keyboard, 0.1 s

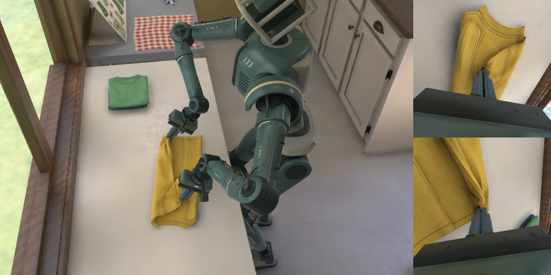R -148 1267 1229, -57 82 3, -82 -57 2, 2. L -81 1263 918, -45 89 3, -89 -45 3, 2. Base. Camera 2053, 0 72 69, 100 0 0

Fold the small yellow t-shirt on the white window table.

R> z10 L> z10
